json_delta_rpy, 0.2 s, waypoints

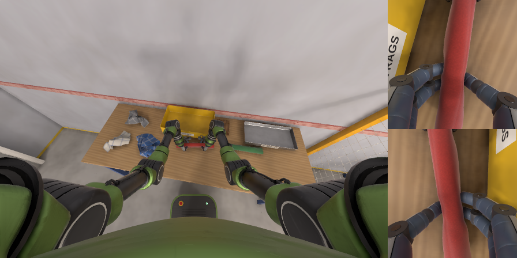R 531 -68 35, 16 34 -93, 99 -6 15, 19, tips 0 -20 144, 12 18 147, -12 15 147. L 531 57 34, 15 -34 -93, -99 -5 -15, 18, tips 0 20 144, 12 -17 147, -12 -13 146. Base. Head 0 58. Camera 105 0 956, 53 0 -85, 0 -100 0

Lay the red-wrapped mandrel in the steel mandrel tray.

{"right": {"position": {"x": -5.0, "y": 0.0, "z": 25.0}, "rotation": {"roll": 0.0, "pitch": -0.3, "yaw": 0.1}, "grip": 0.04, "thumb": {"thumb_x": 0.0, "thumb_y": 28.7, "thumb_z": -13.9}, "index": {"index_x": 0.0, "index_y": -27.2, "index_z": -12.1}, "middle": {"middle_x": 0.0, "middle_y": -23.7, "middle_z": -11.1}}, "left": {"position": {"x": 0.0, "y": 0.0, "z": 25.0}, "rotation": {"roll": 0.0, "pitch": -0.3, "yaw": 0.0}, "grip": 0.02, "thumb": {"thumb_x": 0.0, "thumb_y": -28.3, "thumb_z": -13.6}, "index": {"index_x": 0.0, "index_y": 26.8, "index_z": -12.6}, "middle": {"middle_x": 0.0, "middle_y": 22.4, "middle_z": -10.3}}, "base": {"forward": 0.2, "left": 0.4, "turn_left": 0.0}}
